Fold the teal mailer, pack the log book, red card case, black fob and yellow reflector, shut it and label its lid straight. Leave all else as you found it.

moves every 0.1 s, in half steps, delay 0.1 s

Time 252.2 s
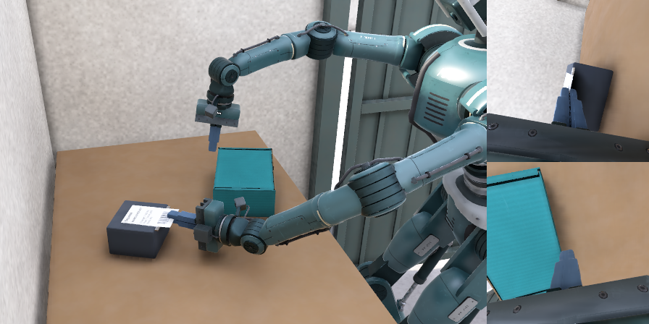C528 R481661566486599500401486500000e553596605 L459673503409505542504600498000e560623453

R513462513499502492500 L500486500
R516452516499502492500 L502468501
R517456514499504492500 L504452501e501466480
R511474509501502493500 L511442506e502456476
Re501490496 L520436514e506450471
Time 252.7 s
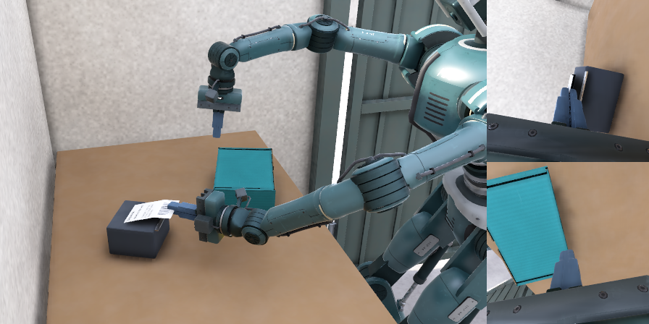C528 R485651570493600500400493502000e554591607 L460663504409505542505600498000e561617449

L540444536500498500500e504456480
R500498500 L558454556500496500500e502462488
L571476574500494500500e495474506
L576490584500494500500e487484525
L579498589500494500500e481496539
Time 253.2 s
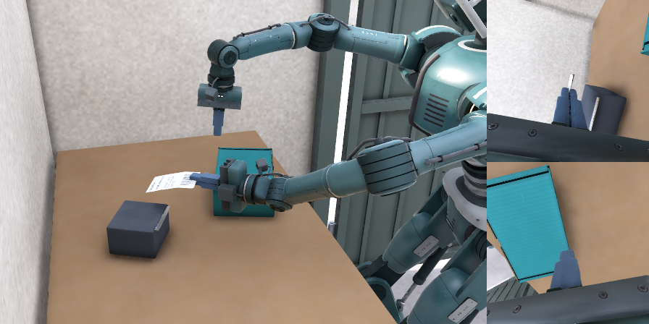C528 R485651569493600500400493502000e554590606 L476654519408506538505600498000e560608448

L579502589500494500500e480504543
L579504586501494498500e479512550
L581498588501494498500e479514560
L582500589500494500500e480520569
L581504588500492500500e482528578
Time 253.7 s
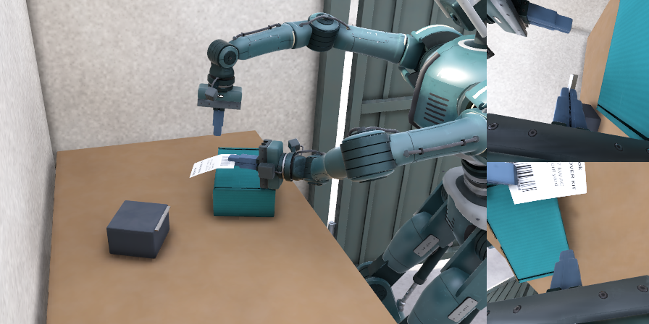C528 R485651569493600500400493502000e554590606 L497654543406506533506600498000e555611463

L576506584500492500500e486532582
L570510576501494498500e493536577
L552510556e499530561
L533508538500498500500e500516544
L516504518e501510524
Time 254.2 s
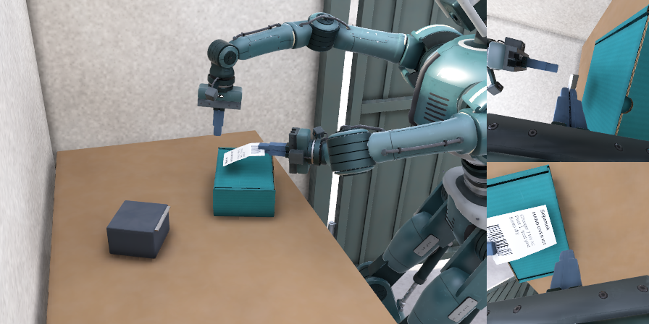C528 R485651569493600500400493502000e554590606 L513656561404507528507600498000e553618481

hold
hold
L500500500
hold
hold
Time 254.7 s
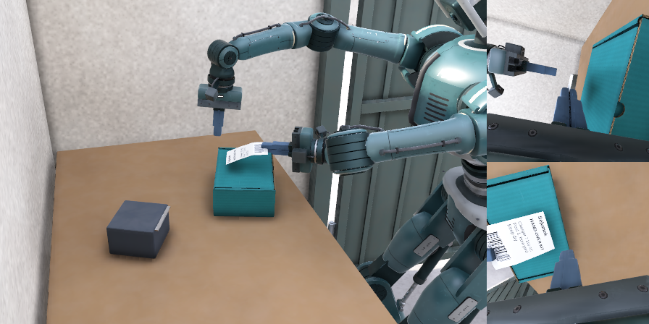C528 R485651569493600500400493502000e554590606 L514656561404507528507600498000e553618481

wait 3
L496510502500498500500
L492520504
L493526502500500497500
R503502497 L497526500501500496500
R512514489 L500524500501500496500
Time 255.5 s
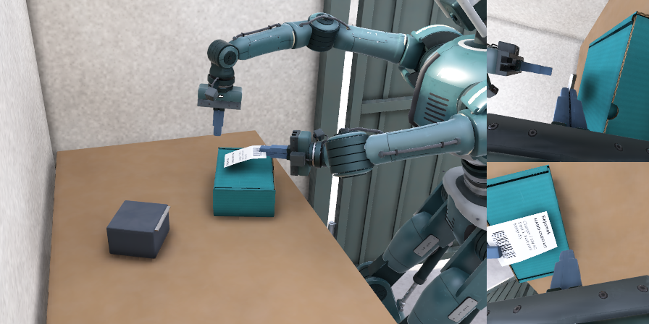C528 R485651569493600500400493502000e554590606 L513660562404508527508600498000e553622482

R521532481 L502522501501500496500
R533554473 L502520501499500494500
R538568467 L500520500
R530572473 L500520500498500496500
R516568484e497524497 L502518501499500494500e501502506
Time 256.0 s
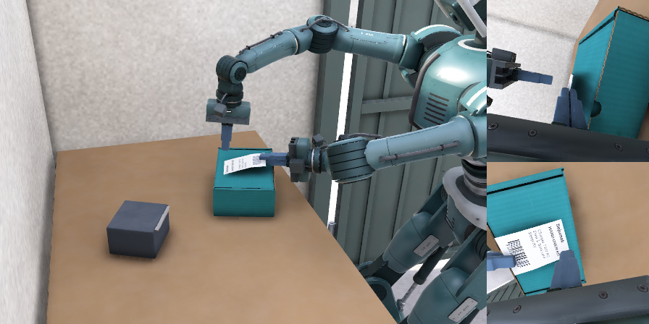C528 R492664563493600500400493502000e553595609 L513666562404512527512599498000e554625483

R505550494
R501528498 L500500500500500500514
R500512500 L501494498
L504490498
R500508500 L515490494
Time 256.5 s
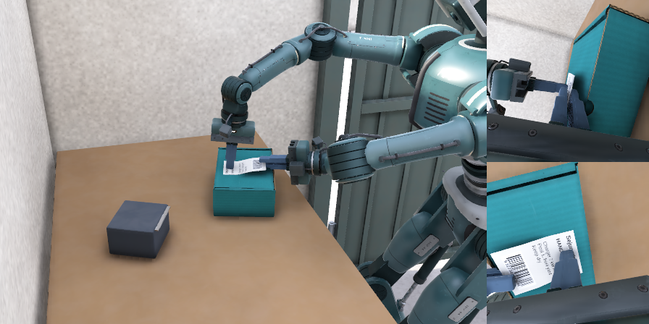C528 R493672562493600500400493502000e553598608 L513667562405513527513599498013e554624483

L530492489
L542486475
R500504500500500500510 L549478463e497486472
R503494500500500500508 L548468451e497478463
R511480499500500500518 L541464448e499478457
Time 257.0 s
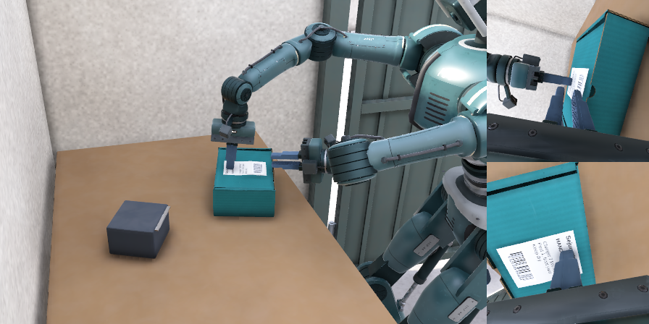C528 R493672562493600500400493502006e553597608 L523663556405514527514599498014e554621477

R531470500 L531468456e501482462
R551472501500500500519 L522478467e500484474
R560488500 L511490483e500492487
R558504499
R540522499
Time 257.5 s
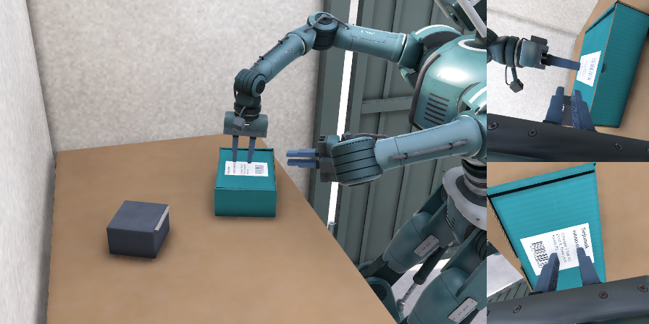C528 R505667561493600500400493502029e556590617 L530657547405514527514599498014e554618471

R517532501
R504530501
R501520498 L500500500
R501510498
Re499496494 L500500500
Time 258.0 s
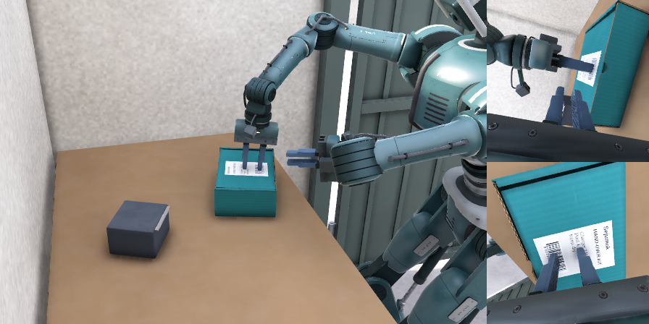C528 R508672562493600500400493502029e556593618 L530657547405513527513599498014e554618471

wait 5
L498502499
hold
hold
hold
R500494500 L500498497500500500505
R502476501500500500507 L499494494500500500518
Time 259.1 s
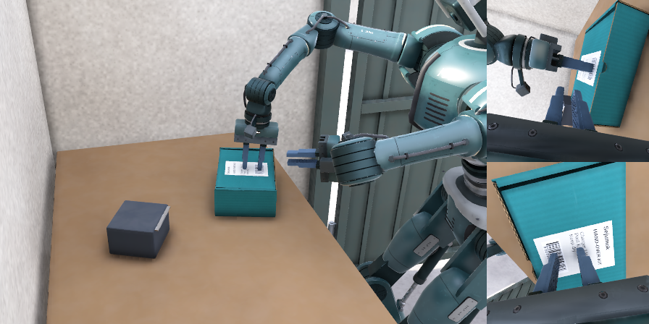C528 R508672562493600500400493502029e556591617 L530657547405513527513599498014e554618470

R504452511 L502490491
R508438525500500500520 L505486488500500500524
R512440541 L504486485
R518446554500500500519 L504486485500500500521
R520452561e534468556 L504486485
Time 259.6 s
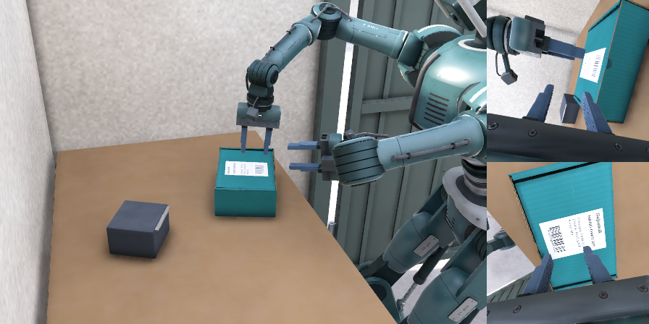C528 R510661567493600500400493502050e559586623 L530654544405514527514599498047e554617468

R520454563500500500517 L506484484500500500519
R520458561 L504486485
R517462555500500500508 L503486487500500500509
R512472541 L502490488
R508482528 L502494491
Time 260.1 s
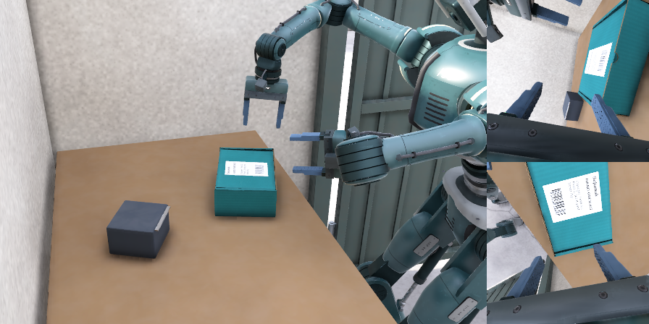C528 R516648584492600500400492502081e569580640 L532650540405514527514599498079e555613463

R504490514
hold
hold
hold
hold
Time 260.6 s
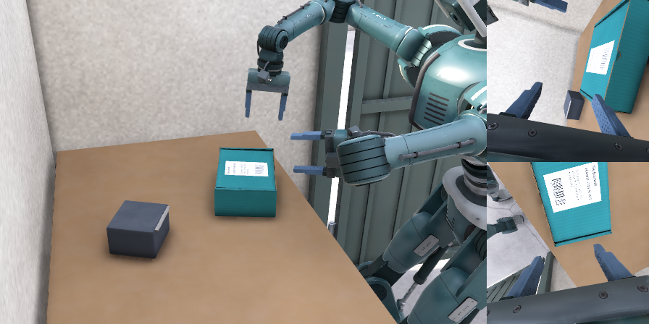C528 R516646586493600500400493502081e571579641 L532649539405514527514599498079e555613462

hold
hold
hold
hold
hold
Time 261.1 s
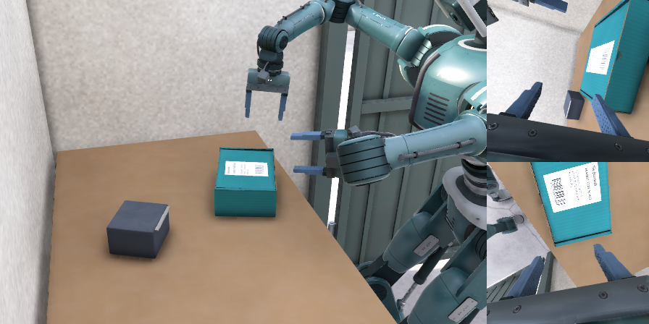C528 R516646586493600500400493502081e570579641 L532649539405514527514599498079e555613462

done
